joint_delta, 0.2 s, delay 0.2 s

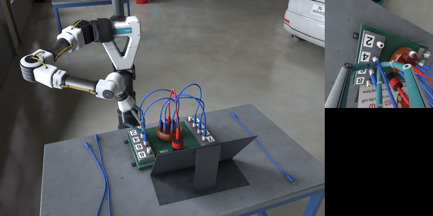R joints 82 40 -99 108 -98 55 169, 457 17 113, 10 38 -92, 17 90 40, 11, tips 0 -11 197, 10 7 197, -9 7 198. Torso joints 437. Base. Camera 1531 -144 935, -82 21 -54, 25 97 -1

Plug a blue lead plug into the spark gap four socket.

R485495495486490490494519t500522491i467480482m533480482 B500500500
